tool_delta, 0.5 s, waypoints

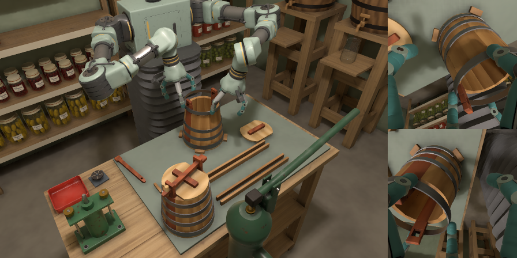R -78 650 966, 16 99 -3, -17 6 98, 110, tips 0 -63 146, 54 31 147, -56 31 146. L 92 659 904, -25 96 11, -76 -12 -64, 109, tips 0 63 147, 54 -31 147, -54 -31 147. Base. Camera 856, -3 65 76, 100 4 0

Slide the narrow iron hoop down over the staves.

R506502543497502501498t500502501i500500500m500495501 L510496548499495499499t500499500i500500500m497507500 B500500500
